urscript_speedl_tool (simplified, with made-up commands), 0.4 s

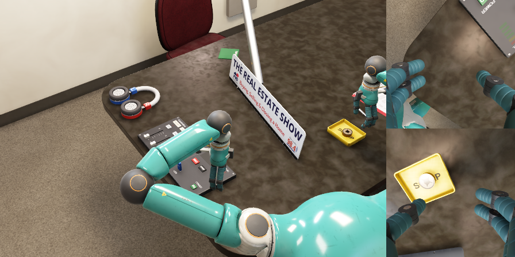R 585 1083 1242, 0 100 1, 21 1 -98, 63, tips 0 -41 145, 12 40 146, -12 39 146. L 35 1047 933, 0 100 0, 27 0 96, 66, tips 0 42 145, 12 -41 147, -12 -41 147. Base. Camera 1215, -3 66 75, 100 5 0

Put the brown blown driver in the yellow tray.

right: speedl(in_tool([0.001, 0.022, -0.001, 0.00, 0.00, 0.00]), a=5)
right: rq_move(126)
right: set_thumb([0.000, 0.000, 0.000])
right: set_index([0.000, 0.000, 0.000])
right: set_middle([0.000, 0.000, 0.000])
left: speedl(in_tool([0.000, 0.000, 0.000, 0.00, 0.00, 0.00]), a=5)
left: rq_move(121)
left: set_thumb([0.000, 0.000, 0.000])
left: set_index([0.000, 0.000, 0.000])
left: set_middle([0.000, 0.000, 0.000])
set_base([0.000, 0.000, 0.000])
